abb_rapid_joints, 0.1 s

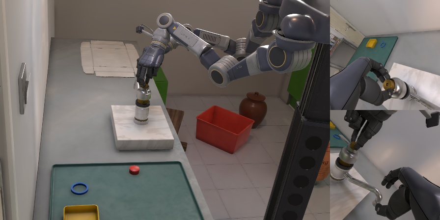R joints 70 46 -78 94 71 -49 -30, 548 -209 200, 27 21 -94, 74 57 34, 46, tips 15 17 124, 24 77 125, 7 77 125, -10 40 66, -21 39 60. L joints -49 62 21 47 -58 -111 91, 535 -39 228, -1 0 -100, -33 -94 0, 21, tips 15 -29 124, 24 -64 125, 7 -66 125, -10 -42 56, -22 -42 51. Torso joints 694. Base. Camera 375 1434 884, 4 -89 -46, -99 -11 11
T_ROB_R: MoveAbsJ [69.6,46.3,-78.1,94.3,71.1,-49.3,-29.7], vmax, fine, tool0;
T_ROB_R: g_MoveTo 45.6;
T_ROB_R: Set_thumb [15.1,16.6,124.0];
T_ROB_R: Set_index [23.6,77.0,125.2];
T_ROB_R: Set_middle [6.5,77.3,125.3];
T_ROB_R: Set_ring [-9.8,40.4,66.1];
T_ROB_R: Set_little [-21.1,39.0,59.7];
T_ROB_L: MoveAbsJ [-49.3,61.7,21.0,46.9,-58.0,-111.3,91.1], vmax, fine, tool0;
T_ROB_L: g_MoveTo 21.4;
T_ROB_L: Set_thumb [14.8,-28.6,124.1];
T_ROB_L: Set_index [24.0,-64.3,125.0];
T_ROB_L: Set_middle [6.5,-65.6,125.0];
T_ROB_L: Set_ring [-10.1,-42.2,56.0];
T_ROB_L: Set_little [-21.8,-41.5,51.1];
Set_torso [694.1];
Set_base [0.0,0.0,0.0];

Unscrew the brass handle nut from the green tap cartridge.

T_ROB_R: g_MoveTo 45.8;
T_ROB_R: Set_thumb [15.1,15.7,124.4];
T_ROB_R: Set_index [23.3,77.1,125.3];
T_ROB_R: Set_middle [6.5,77.1,125.3];
T_ROB_R: Set_ring [-9.9,40.5,66.6];
T_ROB_R: Set_little [-20.8,38.7,60.2];
T_ROB_L: MoveAbsJ [-50.3,55.4,18.4,58.5,-55.0,-106.5,75.4], vmax, fine, tool0;
T_ROB_L: g_MoveTo 25.3;
T_ROB_L: Set_thumb [14.9,-27.8,124.0];
T_ROB_L: Set_index [24.0,-65.9,124.9];
T_ROB_L: Set_middle [6.6,-67.5,124.9];
T_ROB_L: Set_ring [-10.2,-41.9,55.9];
T_ROB_L: Set_little [-21.1,-40.6,51.9];
Set_base [0.0,-0.1,0.0];
